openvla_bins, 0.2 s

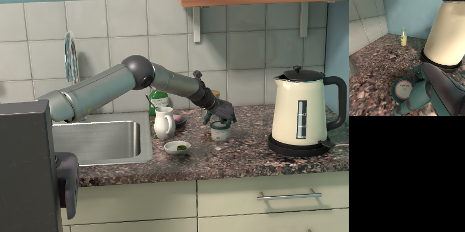R 170 18 2041, -3 61 79, 99 -6 9, 65, tips 15 -8 124, 15 101 125, 6 43 74, -10 41 65, -22 39 59. Camera 920, -3 -95 -31

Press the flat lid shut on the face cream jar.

128 117 125 123 122 119 173 128 128 128 128 128 128 128 128 128 128 128 128 128 128 128
